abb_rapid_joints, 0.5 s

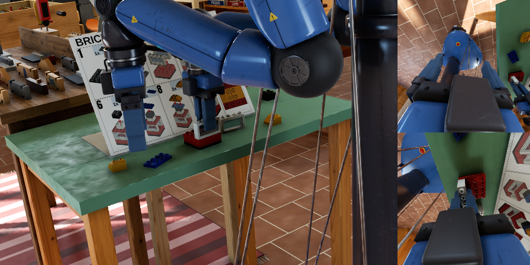R joints -27 -13 113 0 -100 -43, 327 -87 55, 1 0 -100, 94 -33 1, 15. L joints 5 -29 142 0 -113 35, 243 230 153, 0 0 -100, 64 -77 0, 94. Torso joints 717. Base. Camera -377 880 460, 57 -75 -34, -82 -57 -10
T_ROB_R: MoveAbsJ [-27.5,-12.5,112.5,0.0,-99.5,-43.3], vmax, fine, tool0;
T_ROB_R: g_MoveTo 14.6;
T_ROB_L: MoveAbsJ [5.1,-28.7,141.9,0.1,-113.3,34.9], vmax, fine, tool0;
T_ROB_L: g_MoveTo 94.0;
Set_torso [717.0];
Set_base [0.0,0.0,0.0];

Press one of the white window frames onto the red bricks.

T_ROB_R: MoveAbsJ [-27.5,-12.6,112.5,0.0,-99.5,-43.3], vmax, fine, tool0;
T_ROB_R: g_MoveTo 28.9;
T_ROB_L: MoveAbsJ [5.1,-28.6,141.9,0.1,-113.4,35.0], vmax, fine, tool0;
